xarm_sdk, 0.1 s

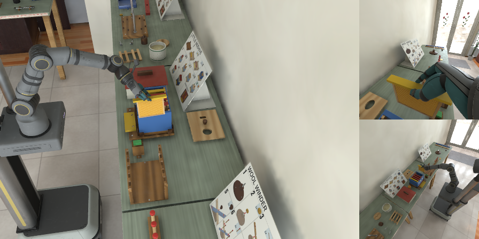R 614 -53 303, 68 0 -73, 0 -100 0, 8, tips 12 25 104, 13 53 105, 5 37 54. Base. Camera 552 -1316 1350, 12 72 -69, 99 -16 0
arm.set_servo_cartesian([613.7, -53.2, 302.5, 179.9, -43.0, 0.3])
arm.set_gripper_position(80)
arm.move_thumb(12.0, 25.1, 104.3)
arm.move_index(12.7, 53.3, 105.4)
arm.move_middle(5.3, 37.2, 53.9)
base.move(0.0, 0.0, 0.0)

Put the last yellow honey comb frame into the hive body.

arm.set_servo_cartesian([627.7, -3.2, 302.2, 179.9, -43.1, 0.3])
arm.set_gripper_position(0)
arm.move_thumb(12.8, 32.0, 102.7)
arm.move_index(13.8, 45.9, 103.5)
arm.move_middle(5.3, 37.2, 54.6)
